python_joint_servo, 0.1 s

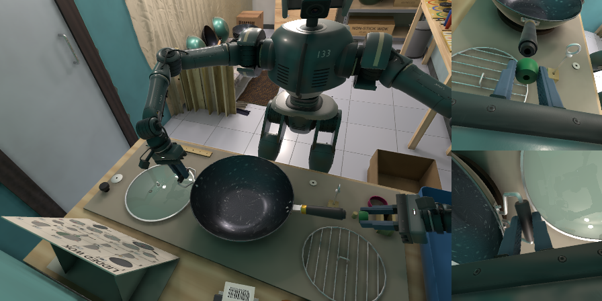R joints 102 52 -117 76 -58 69 -167, 530 -310 107, 0 34 -94, 2 -94 -34, 17. L joints 71 58 -80 68 -34 76 -92, 520 264 139, 1 -88 -48, -100 -2 2, 31. Torso joints 352. Base. Camera 954 110 748, -63 -35 -69, -39 91 -10
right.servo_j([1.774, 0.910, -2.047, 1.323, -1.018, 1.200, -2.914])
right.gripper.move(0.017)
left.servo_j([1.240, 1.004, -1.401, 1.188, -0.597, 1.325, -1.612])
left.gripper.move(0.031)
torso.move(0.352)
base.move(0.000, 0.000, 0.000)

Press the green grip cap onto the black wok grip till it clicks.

right.servo_j([1.771, 0.912, -2.044, 1.321, -1.012, 1.201, -2.921])
right.gripper.move(0.013)
left.servo_j([1.241, 0.992, -1.397, 1.186, -0.596, 1.325, -1.611])
left.gripper.move(0.000)
